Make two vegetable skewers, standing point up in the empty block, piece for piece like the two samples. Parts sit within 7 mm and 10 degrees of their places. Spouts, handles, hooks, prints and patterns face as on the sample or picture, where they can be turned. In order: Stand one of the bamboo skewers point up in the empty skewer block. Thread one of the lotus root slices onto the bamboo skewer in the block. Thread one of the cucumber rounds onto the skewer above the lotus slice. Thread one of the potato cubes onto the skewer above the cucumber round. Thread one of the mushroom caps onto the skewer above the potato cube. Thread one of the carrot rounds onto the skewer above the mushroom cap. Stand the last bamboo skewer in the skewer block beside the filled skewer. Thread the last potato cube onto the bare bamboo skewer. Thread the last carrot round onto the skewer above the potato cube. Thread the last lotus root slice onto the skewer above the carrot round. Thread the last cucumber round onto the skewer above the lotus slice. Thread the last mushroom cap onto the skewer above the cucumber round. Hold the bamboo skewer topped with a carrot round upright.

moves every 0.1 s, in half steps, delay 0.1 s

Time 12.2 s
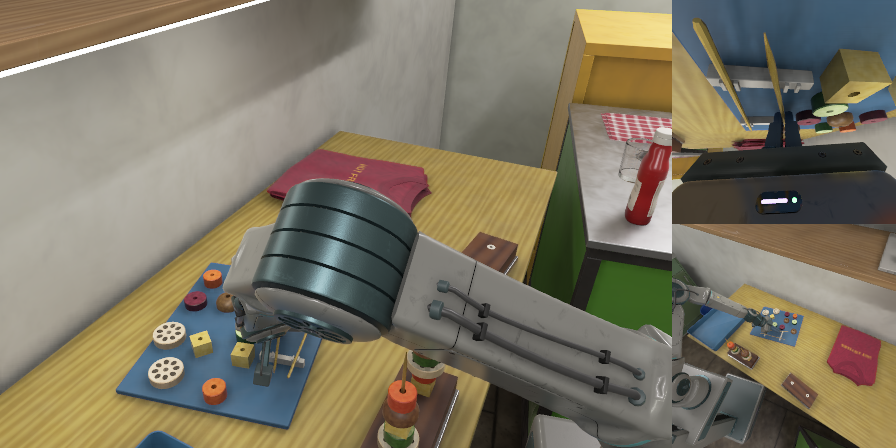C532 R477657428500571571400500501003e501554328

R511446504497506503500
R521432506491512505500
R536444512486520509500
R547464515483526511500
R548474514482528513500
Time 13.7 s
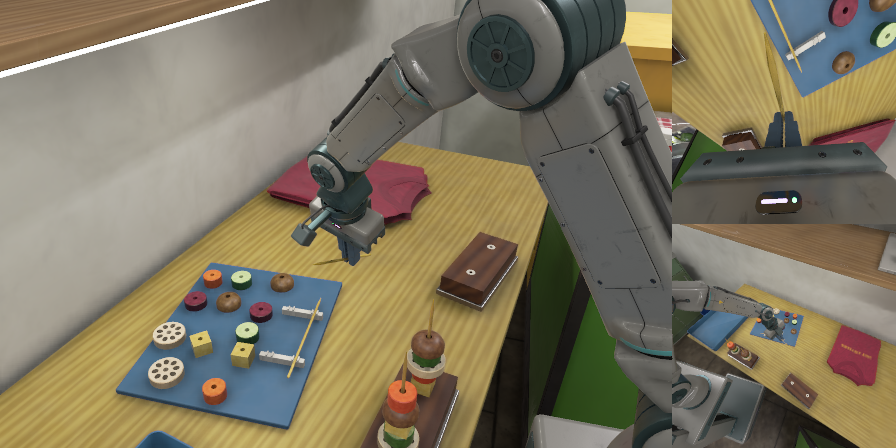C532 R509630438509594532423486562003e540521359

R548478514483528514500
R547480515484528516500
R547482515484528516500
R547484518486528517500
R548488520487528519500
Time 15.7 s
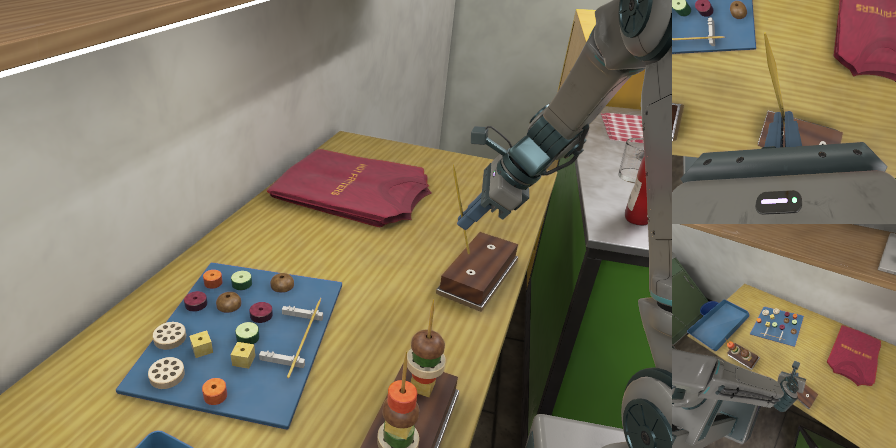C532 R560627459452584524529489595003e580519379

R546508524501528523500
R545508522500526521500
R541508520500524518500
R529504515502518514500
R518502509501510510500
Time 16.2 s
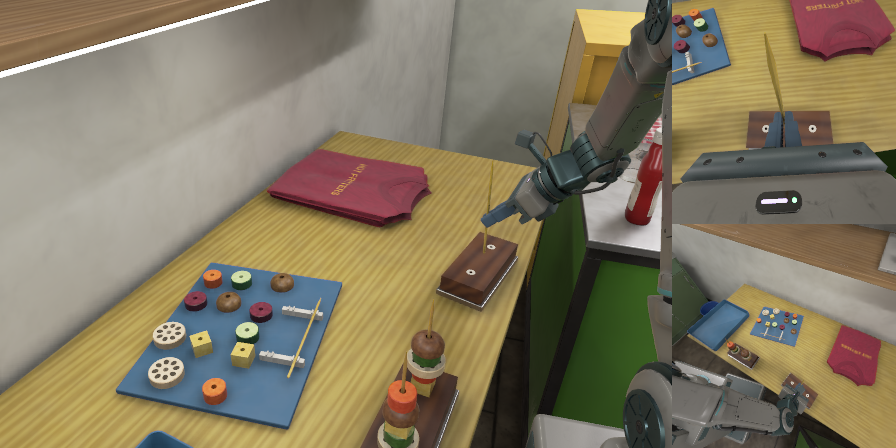C532 R572629465444573538554498584003e589523384

R508502504
R503500500500502500500
hold
R500498500500500500500
hold
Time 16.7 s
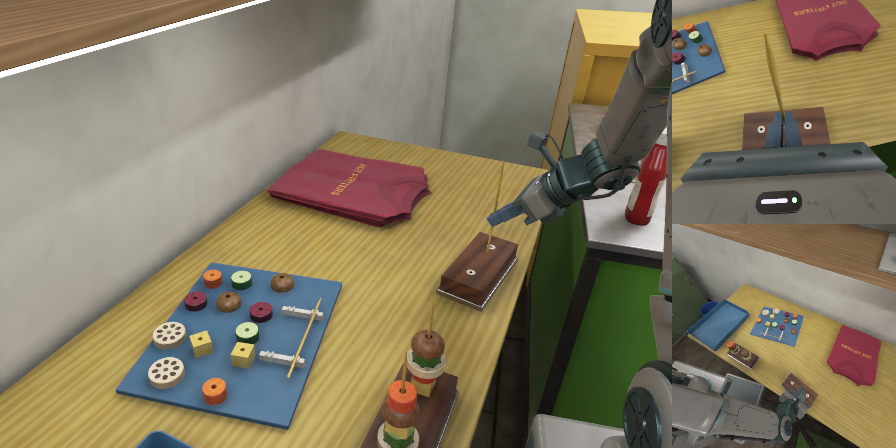C532 R575629466443571541558500581003e591523384

hold
R499500498
hold
hold
R500500500
R501500502
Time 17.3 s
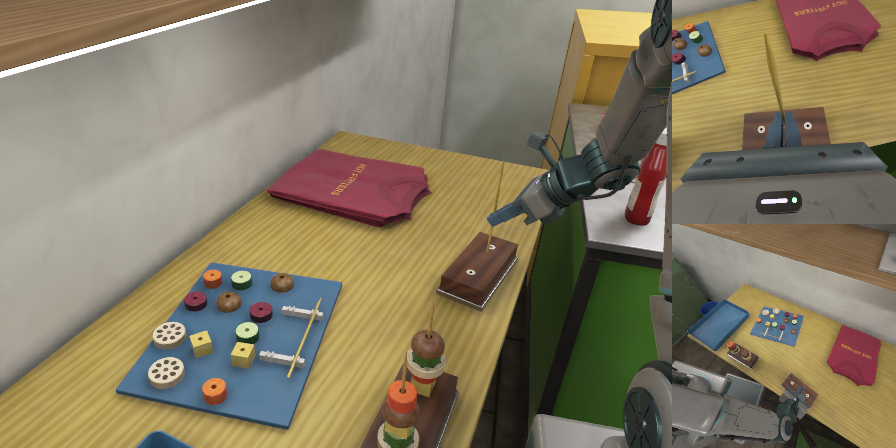C532 R575629466442571541558500582003e591523384

R505502509
R511506519
R518510534
R523512546
R521510540
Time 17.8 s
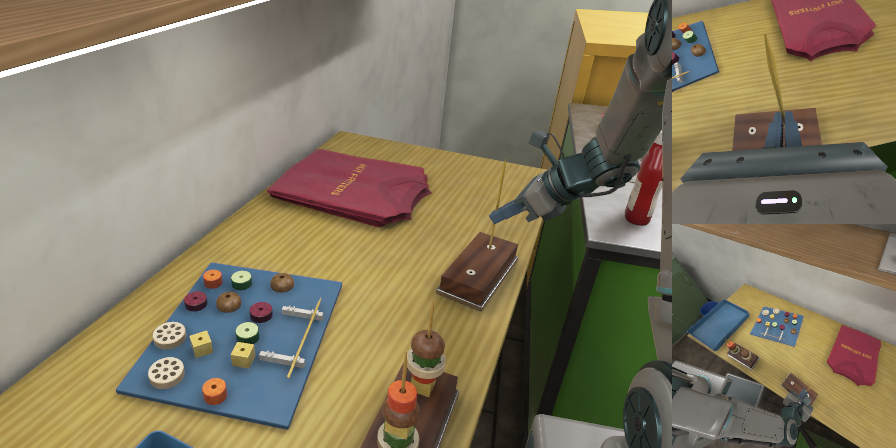C532 R578631472442571541558500582003e592526388

R513506525
R505502512
hold
R500500500
hold
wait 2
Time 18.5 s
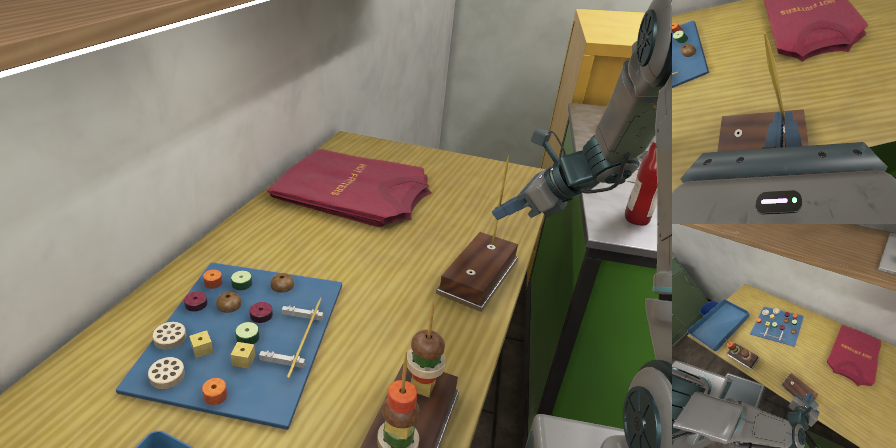C532 R580632476442571541558500582003e593530392

hold
R500502500
R500504503
R500504503
R500504500
R499504498
hold
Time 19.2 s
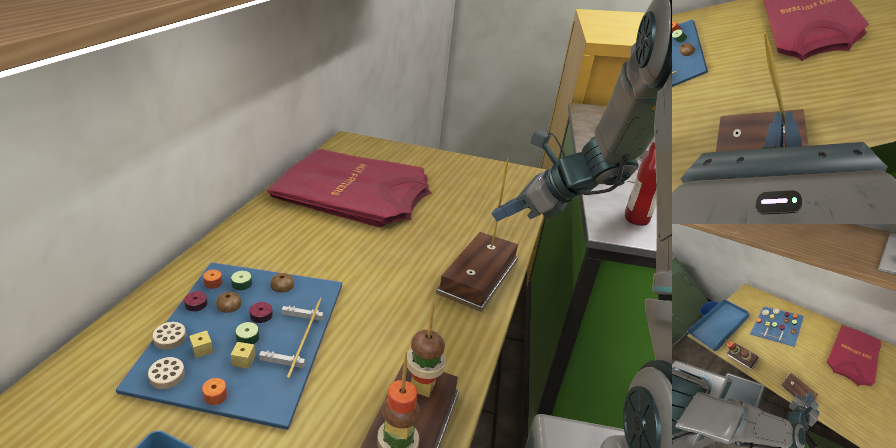C532 R580633477442571541558500582003e593531393

R498504501
R498504501
R500506500
R500506500
R500506500
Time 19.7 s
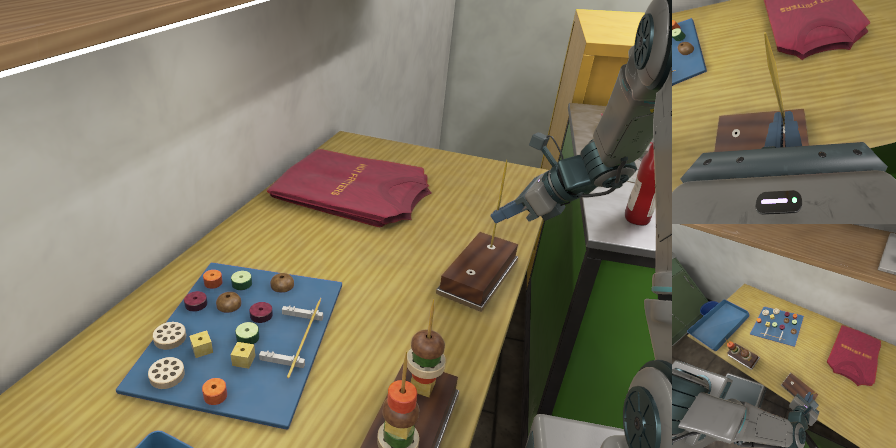C532 R580635477442571541558500582003e593531394

R500502500
hold
hold
R500510500
R502522499
R502528499
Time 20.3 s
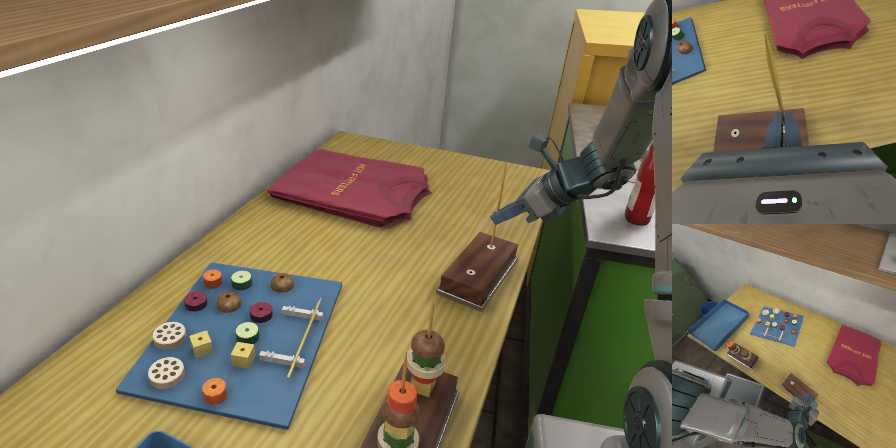C532 R580636477442571541558500582003e594533395

R502526499
R502518499
R500512500
R500506500
hold
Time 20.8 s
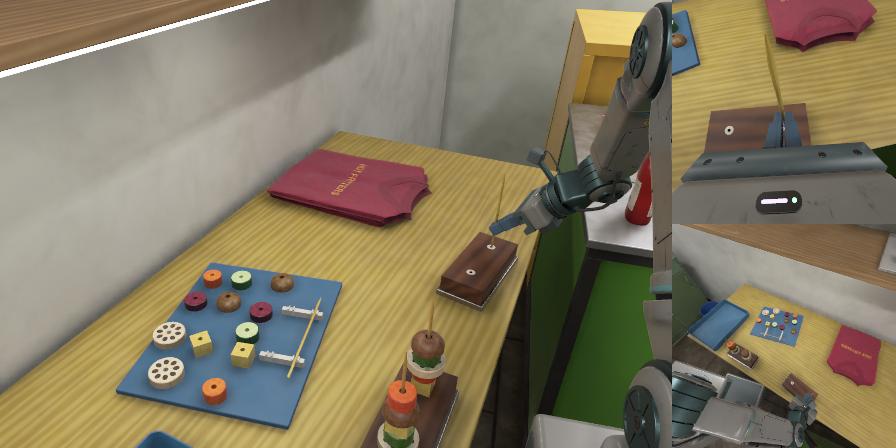C532 R580641477442571541558500582003e595535397

hold
R500502500500500500533
hold
R500500500
hold
hold
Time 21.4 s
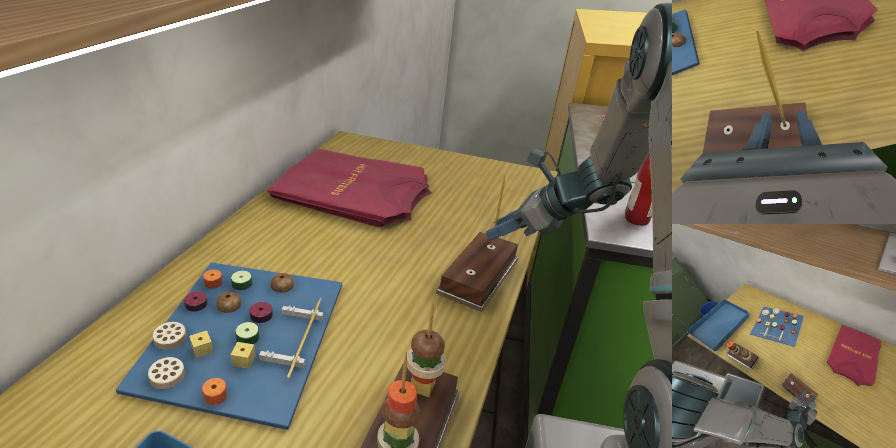C532 R580642477442570541558500582036e595535397

hold
hold
hold
hold
R510492494
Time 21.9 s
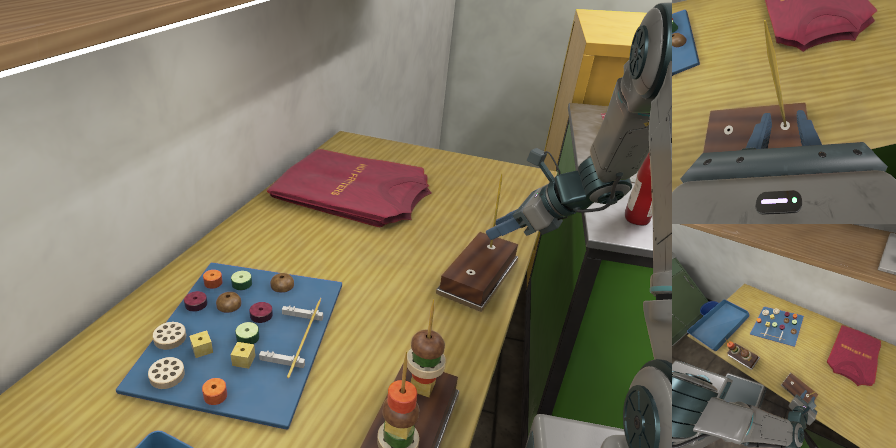C532 R580642477442570541558500582036e595535397

R519486482500498500503
R515482459500492500500e513478476
R495480439500484500504e508472469
R458488431500474500500e492474472
R421500428500468500504
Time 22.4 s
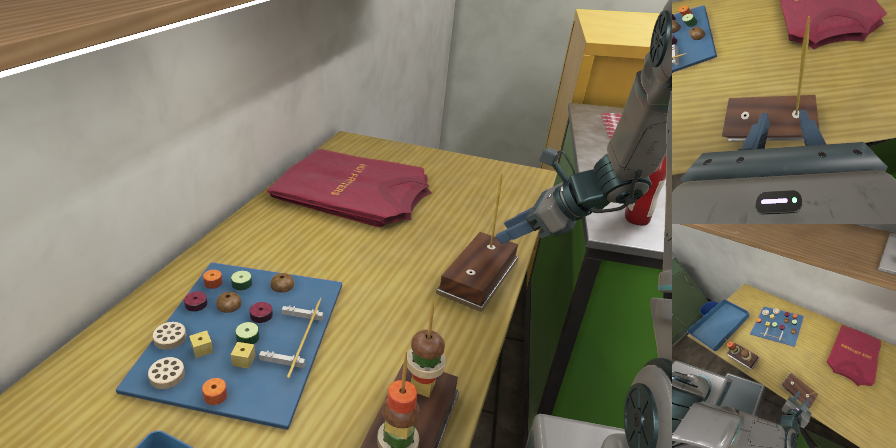C532 R581637466439571536551499586043e597530392

R405506428498464501500
R407504430498464501504
R408506428499464498500
R409506430500466500504
R408504431500466500500
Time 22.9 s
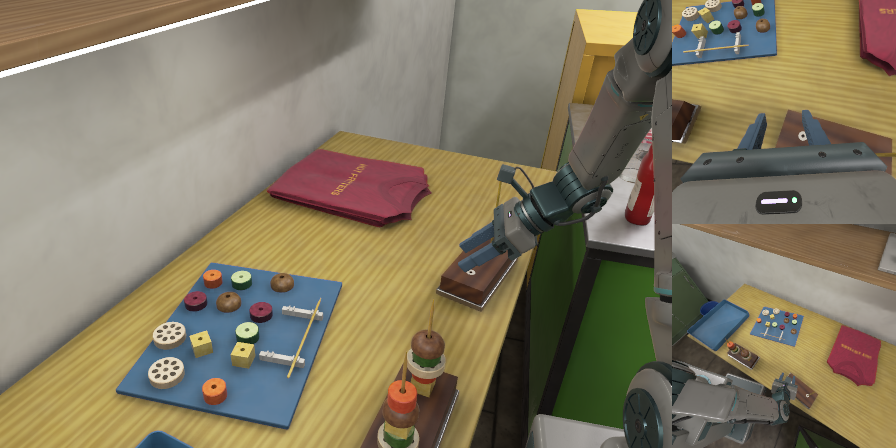C532 R556639447431571514520500598055e589526388

R408504434500466500503
R405506437500466500500
R403506441500466500500
R401504445498466501500
R399504449498468501504
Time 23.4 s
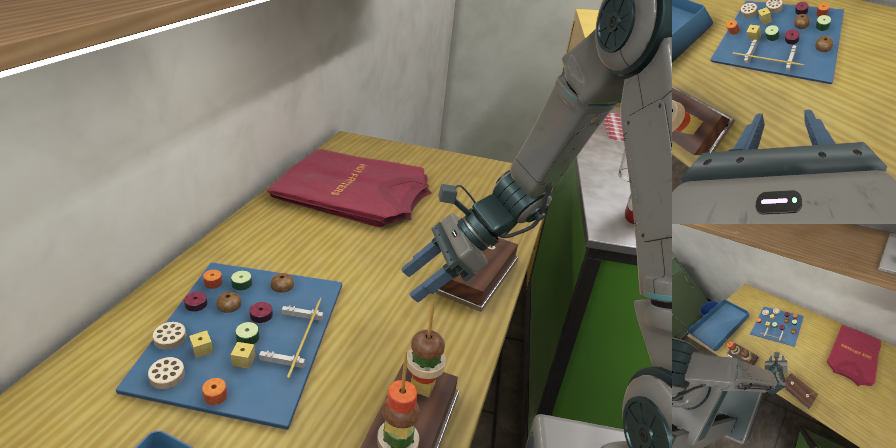C532 R527641429430571489485500599058e577526387

R400504453500470500500
R399504457500470500500
R397504461500470500500e453520513
R396504467500472500500
R395504471500474500500
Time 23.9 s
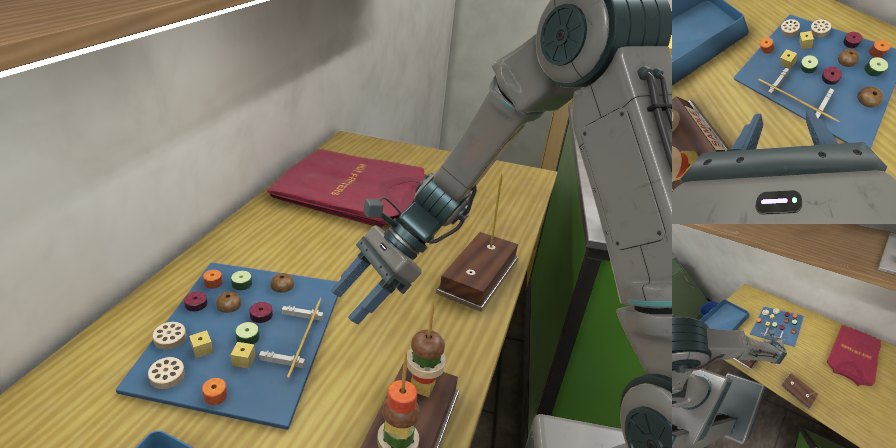C532 R499642418436571470458500591062e563530390

R395506471500474500500
R395504471500474500500
R396504473500474500500
R394504474501472502500
R394504474500472503500
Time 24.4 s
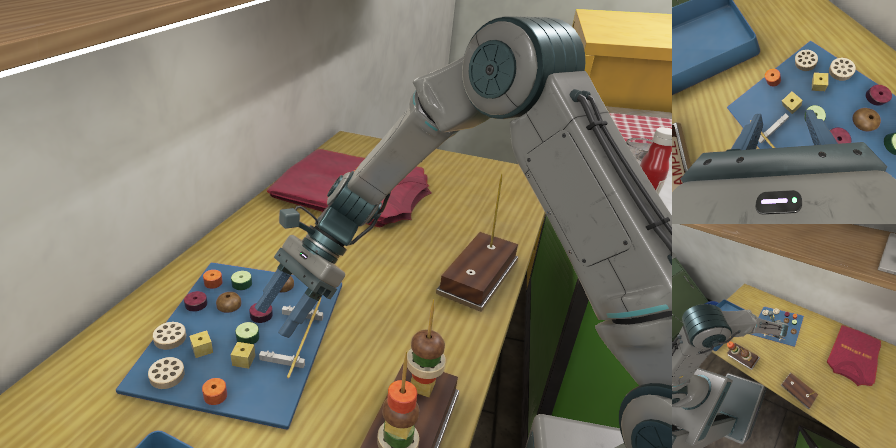C532 R470643410446571455436500577062e545540392

R397504474498474501500
R397504474500474500500
R401504476501476502500
R411504478501478502500
R435502485500484500500
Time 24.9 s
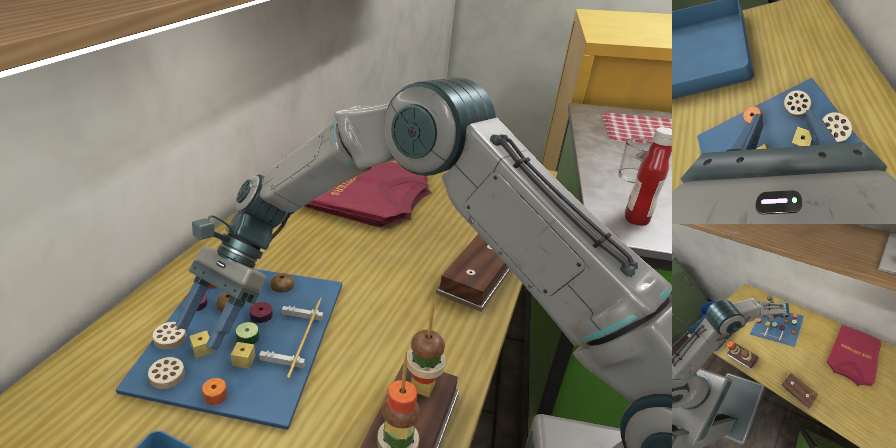C532 R445644404457571444420500561062e529553391

R460502490500490500500
R483500496
hold
hold
hold
R500500500
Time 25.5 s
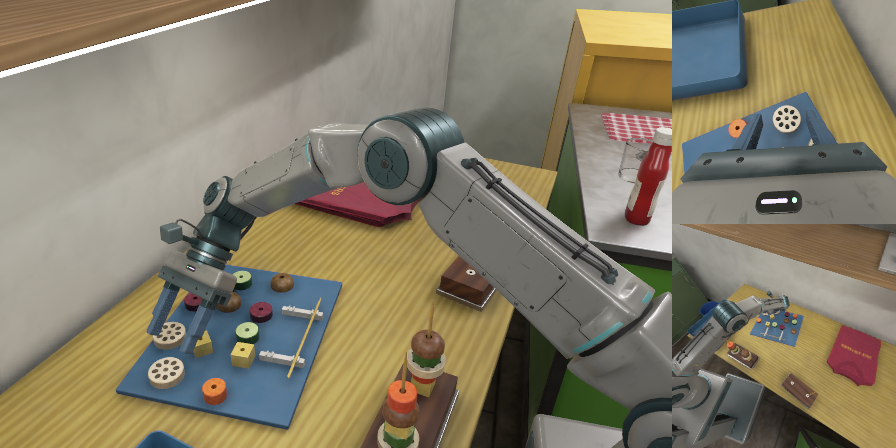C532 R437645402461571441417500555062e522562390

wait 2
R495510494
R488524486
R485544482
R484554484500500500497
R491548489
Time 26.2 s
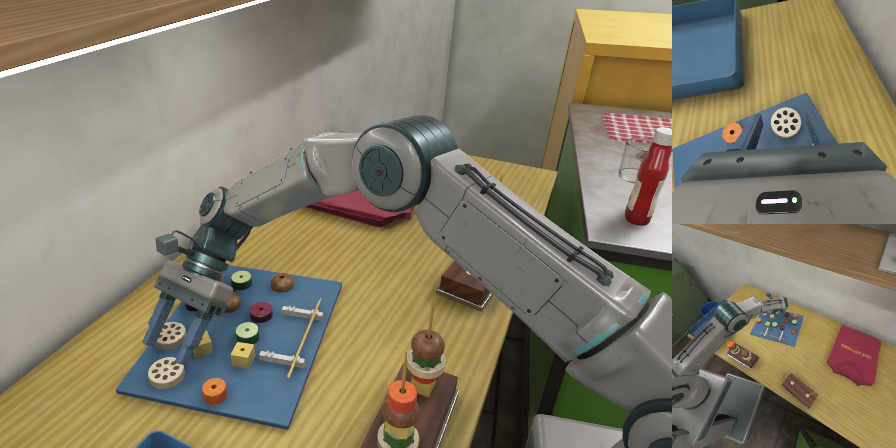C532 R435651399461571441417500555060e519567390

R496532495500502500497
R502514499
R501504502500500500497
hold
R500500500500500500497
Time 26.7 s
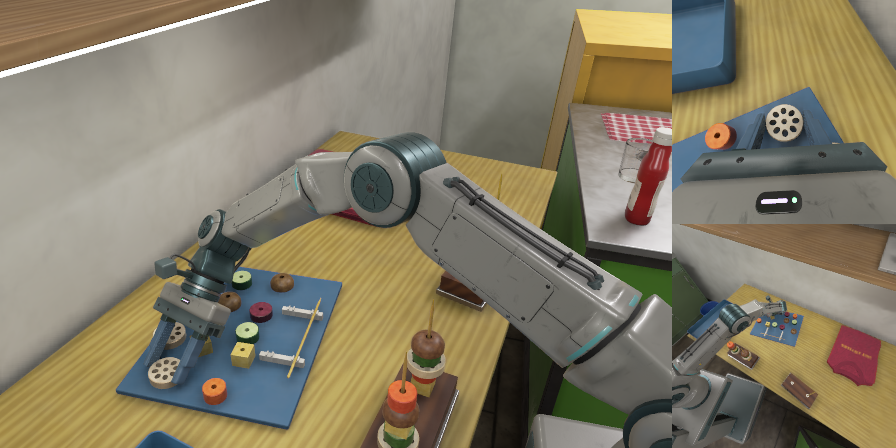C532 R434657398461571441417500556053e518570390

hold
R500500500500500500497
R500498500
R500488500
R503472500500500500497
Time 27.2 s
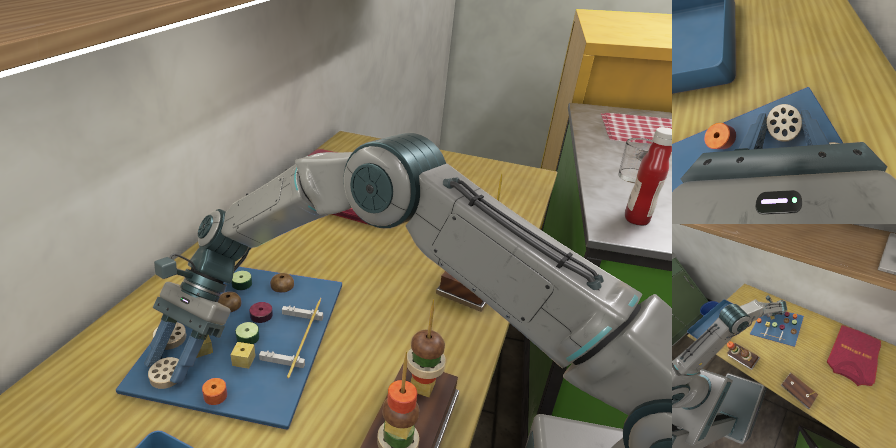C532 R434657398461571441417500556048e518569390

R516452507500504500500
R534436516500512500500
R560440525500520500497
R579454535500524500500
R589462540500526500500
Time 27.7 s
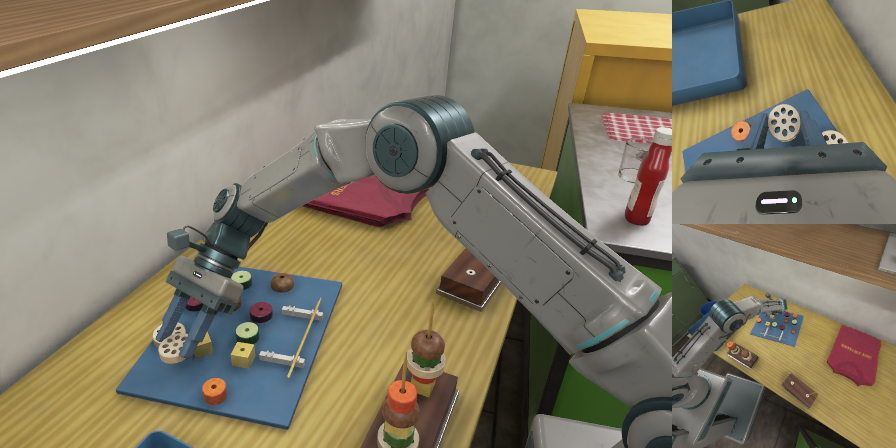C532 R441645401456571445422500562044e526556390

R589464540500528500500
R589462537500528500497
R589462537500528500496
R589464540500528500500
R589464540499526498500
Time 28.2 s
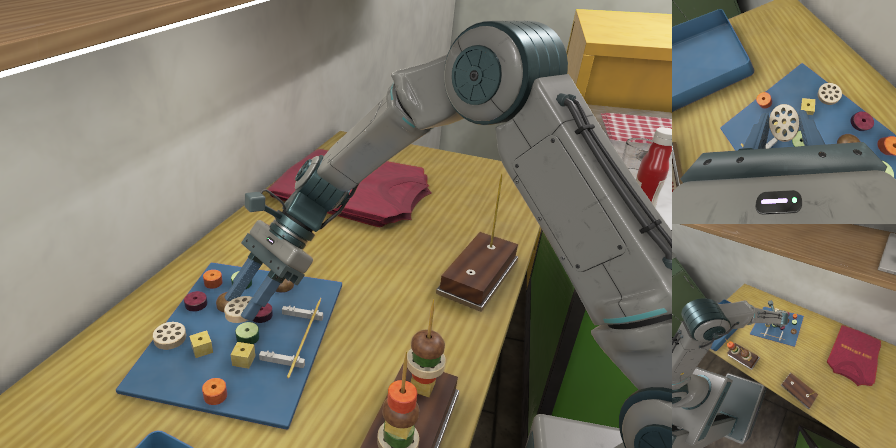C532 R468634413441570460443500582041e549533387

R589464540499526498500
R589464540502528499500
R590464542502528499500
R592466540500528500500
R592470540499528498500
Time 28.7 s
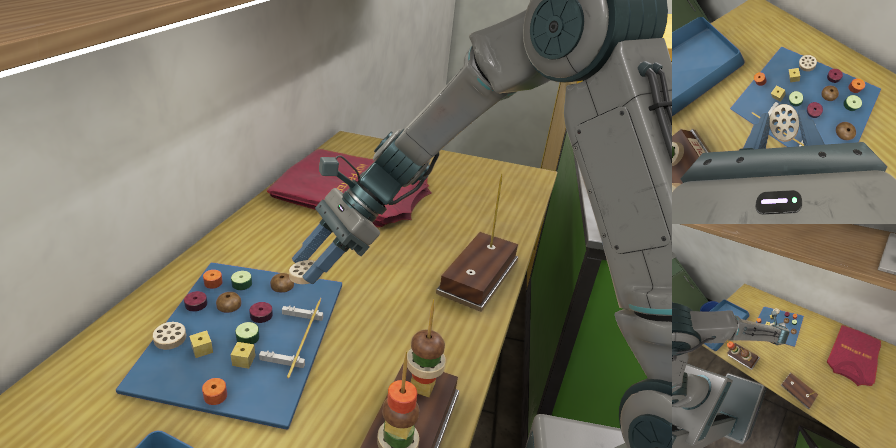C532 R490625423434571475464499593041e561524381

R592470540499528498500
R593472542500528500500
R594476543500528500500
R594478543500528500500
R596478542500528500500
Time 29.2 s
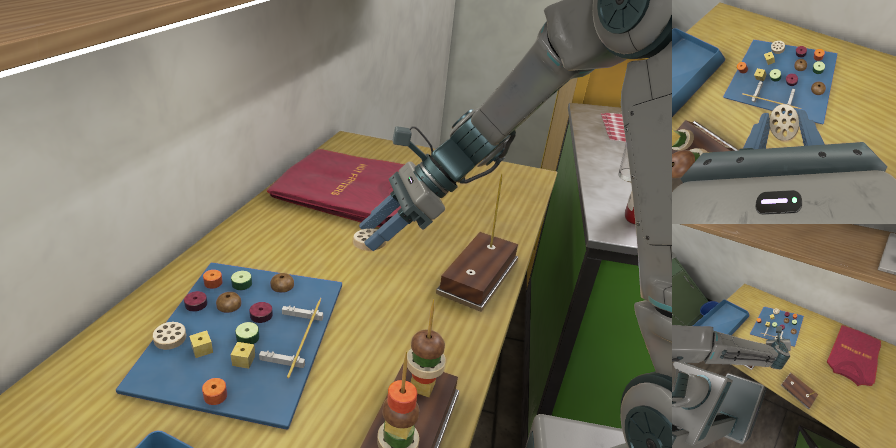C532 R516617434430571494491500600041e573517374

R596478542500530500500
R596482542500530500500
R597484544500530500500
R597484544500530500500
R597484544500528500500e530498495
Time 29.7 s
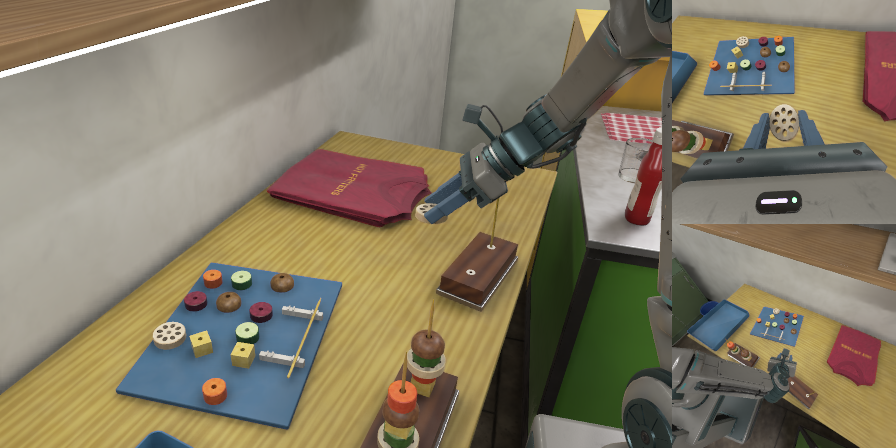C532 R546611447431570515522500598041e582514370

R599484542499528498500
R600484544499530498500
R596482542500530500500
R592484540502528499500
R585486536502524499500
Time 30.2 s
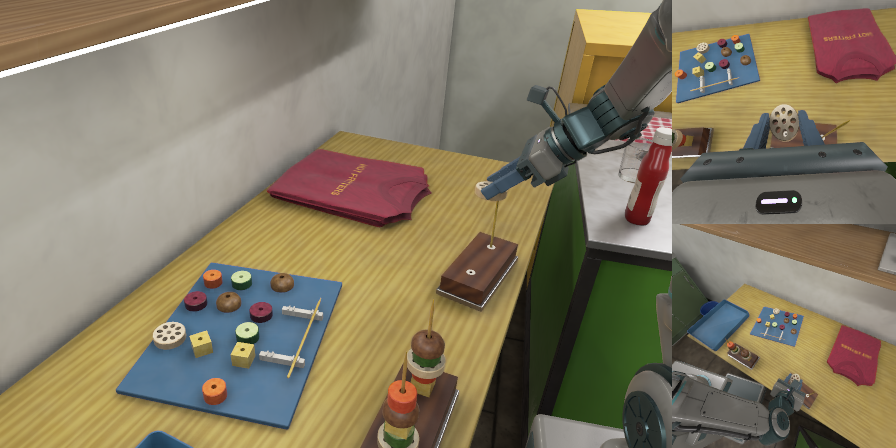C532 R572606458438571533548500588041e588515370

R560490525500518500500
R537494516500512500500
R515498508
hold
R500500500
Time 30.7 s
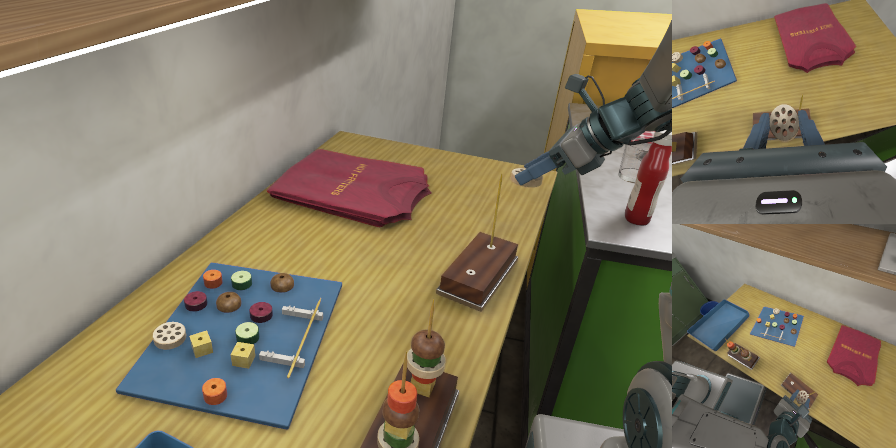C532 R584604463442571541558500582041e590515371

hold
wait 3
R495500512
R488502529
R480506551
R476506565
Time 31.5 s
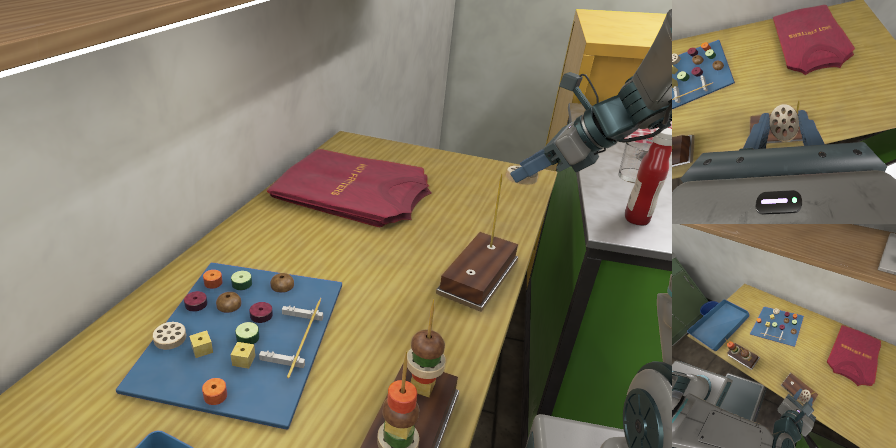C532 R583605468442571541558500582041e590516373

R481506555
R487504537
R493506516
R495512507
R497516503
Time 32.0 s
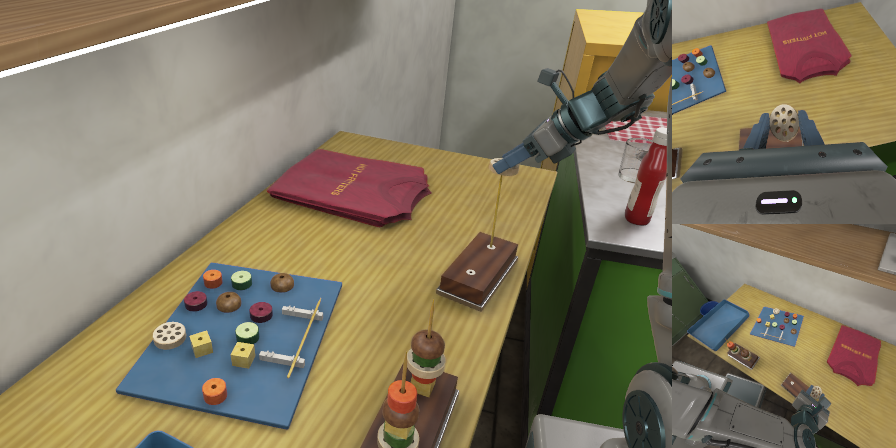C532 R579607478442571541558500582041e589522382

R497518503
R500524500
R502528499500502500500
R502522499
hold
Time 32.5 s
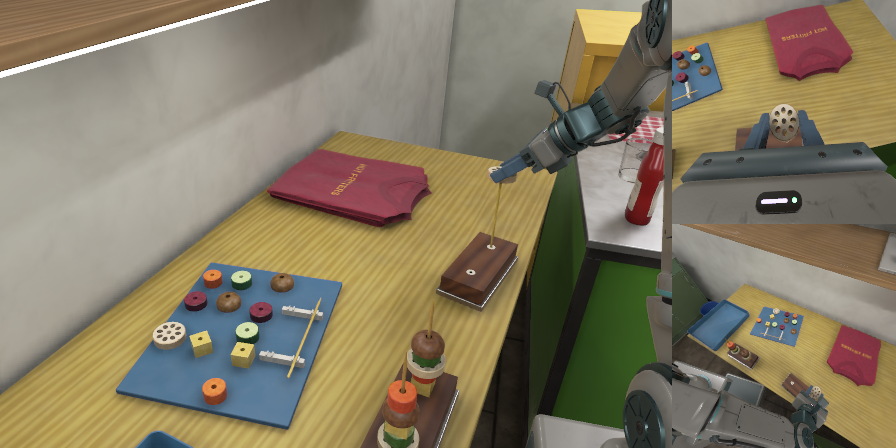C532 R579612479442571541558500581040e589523384

hold
R500504500
R500504500500500500522
hold
hold
hold
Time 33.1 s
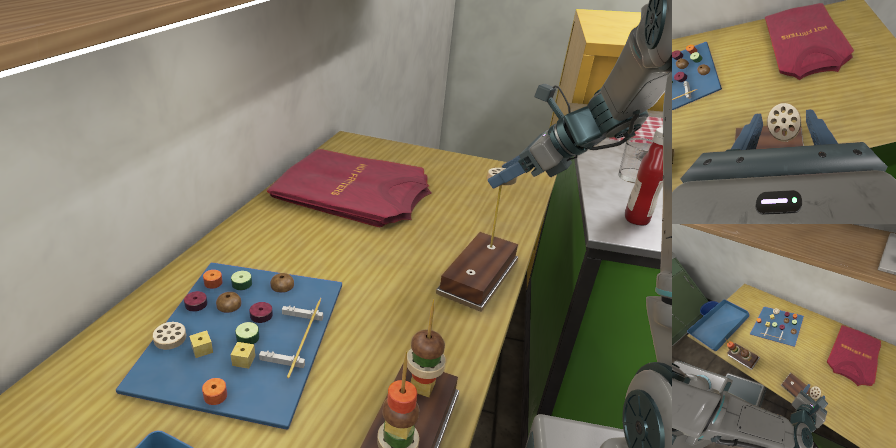C532 R579613479442570541558500581062e589523384

hold
R498494501503500503500
R497486503505500509500
R497474503510500515500
R495466504515500521500
R493468504519500526500
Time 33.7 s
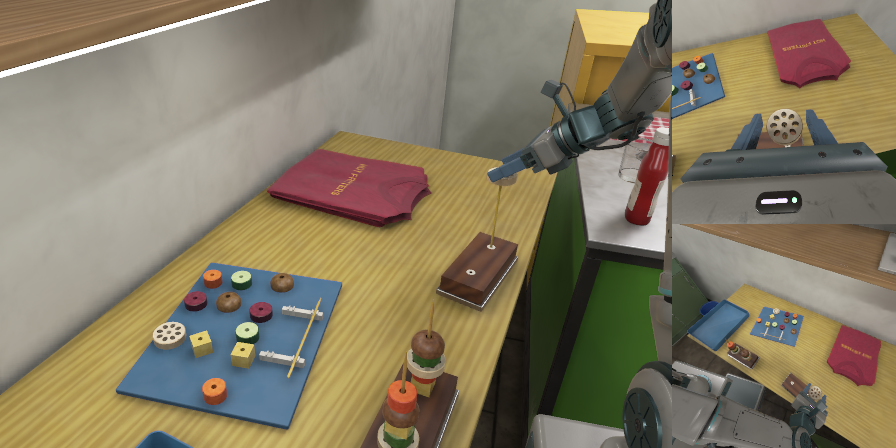C532 R578608479435561546558500581062e592523383

R493476504519500529463
R494488505520500530500
R495496504522500529500
R497498503522500529500
R497498503520500530500e538526523
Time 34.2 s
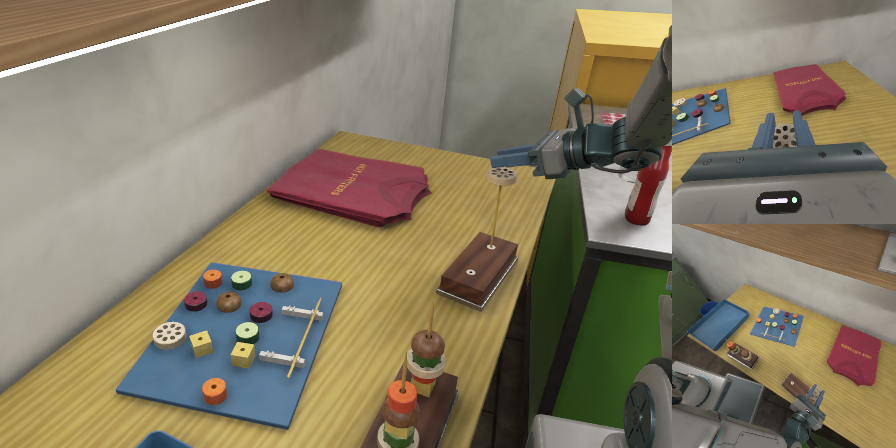C532 R576604480423532555558500581025e599527387

R497498503520500530500
R498504501520500527500
R500530500513500518500
R502558499506500510500
R500574497
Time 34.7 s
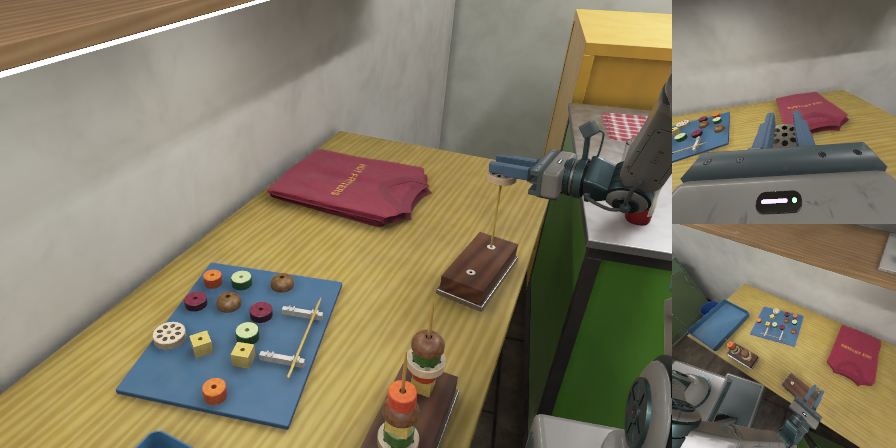C532 R576610481419507558558500581025e608536395

R502584496
R502588496
R503590495
R503588495
R502586496
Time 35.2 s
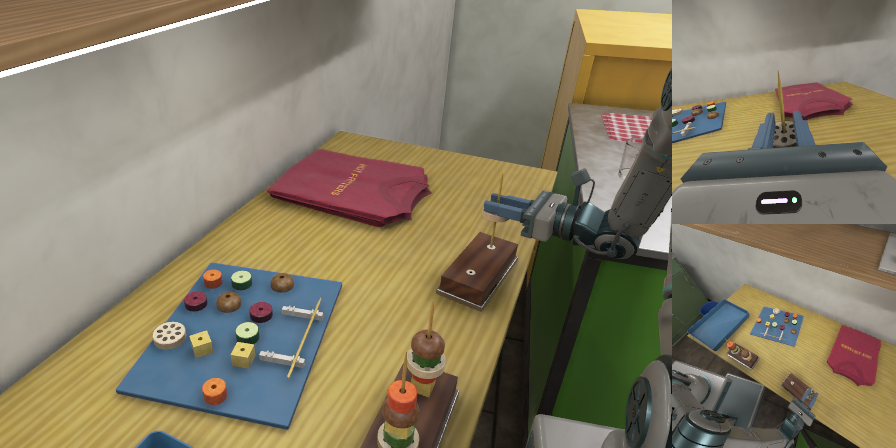C532 R576632479419506558558500581025e612551405

R502576496
R503562497
R502544499
R499530498
R500516500
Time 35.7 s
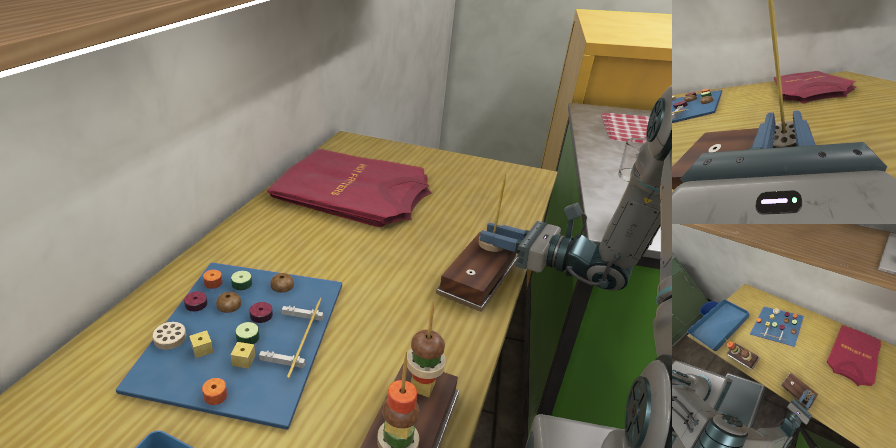C532 R577645479419506558558500581025e614562410

hold
hold
R503492497
R508480494496500495500
R526472478491498486500
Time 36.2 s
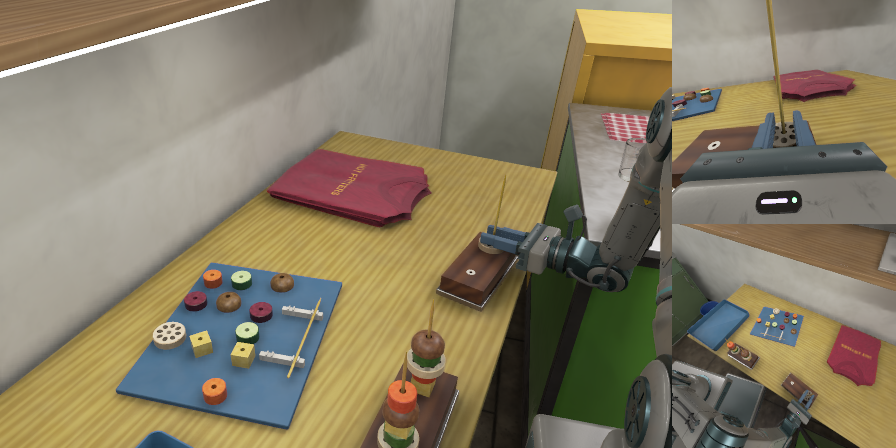C532 R577645479419507558558500581025e614561410

R535474460486496478503
R494482453491486477500
R440494454496474480503
R409502457499468483500
R393504454501466486500
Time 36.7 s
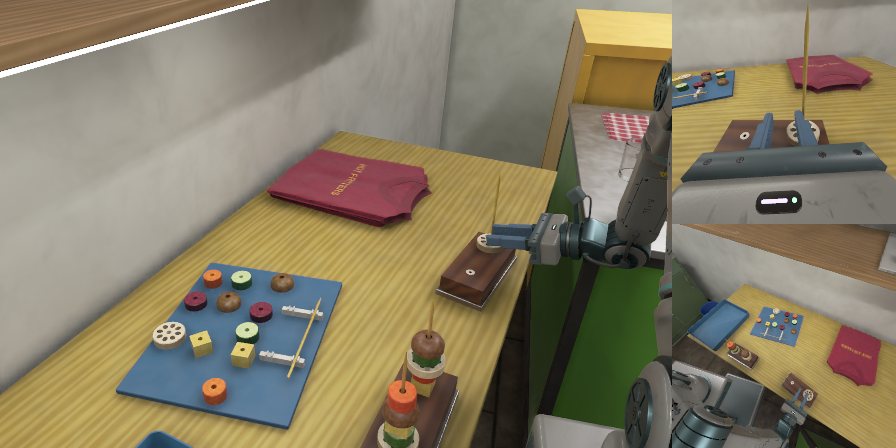C532 R574640468415526546547496588030e609548404

R394504456501466486500
R397506456500466484504
R399504457501466486500
R400504456501468486500
R400504456501468486500
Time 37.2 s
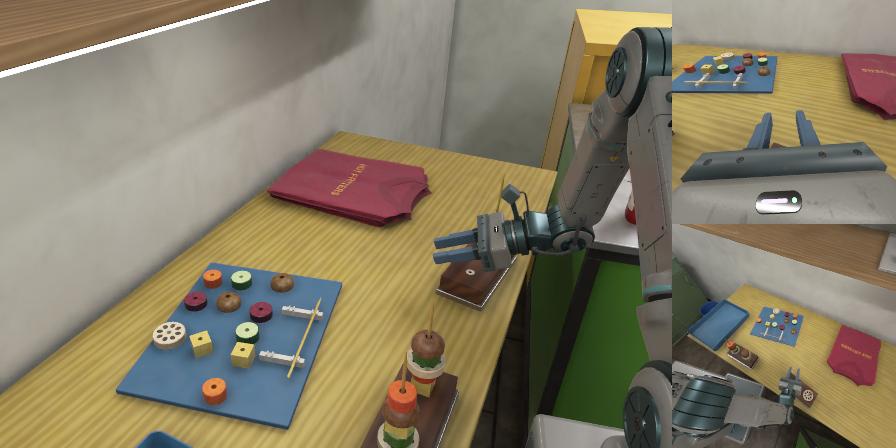C532 R545641456409537519516491598034e593543404

R400504456503466485504
R401504458503466485500
R403504459501468486500
R401504458501468486500
R403504456501468486504
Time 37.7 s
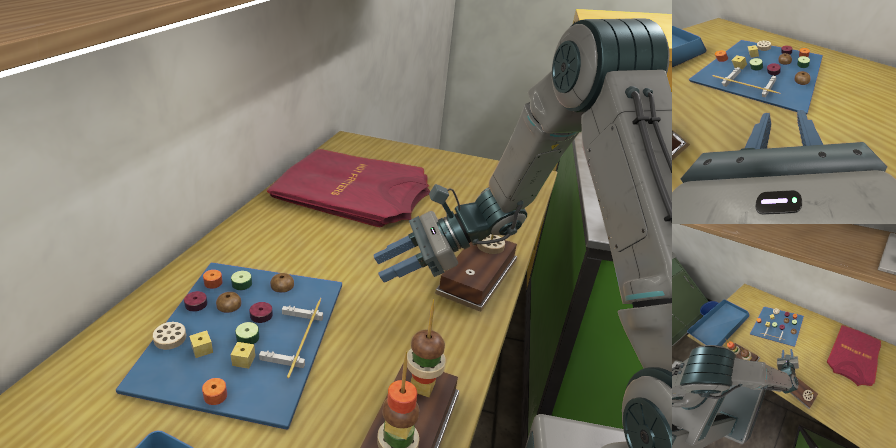C532 R518643445414550492484489598038e576540402

R404504458500468484500
R404504458500468484500
R404504458501466486500
R405504459501466486504
R405504459501468486500
